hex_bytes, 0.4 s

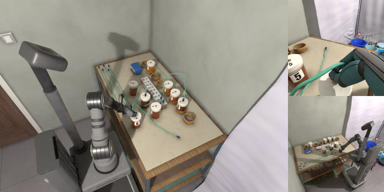R -52 1033 799, 57 69 45, 59 4 -81, 0, tips 9 37 102, 16 36 102, 5 38 53. Base. Camera 1187, 0 73 68, 100 0 0

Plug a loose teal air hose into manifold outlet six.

8057FD7F1800800800EEC7F375C82F7E08B182E800804823800800800
